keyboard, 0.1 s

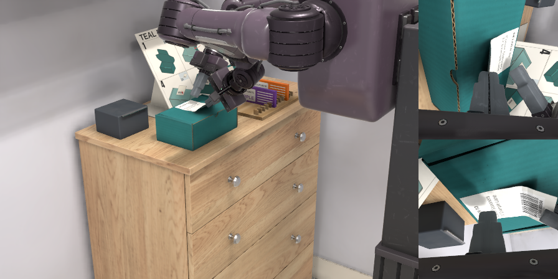R -54 581 1702, -44 82 -37, 65 0 -76, 0. L -9 588 1636, -49 60 63, -49 -79 37, 0. Base. Camera 1647, -1 40 92, 100 2 0

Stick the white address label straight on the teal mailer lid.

R> a2 f8 s1 L> f1
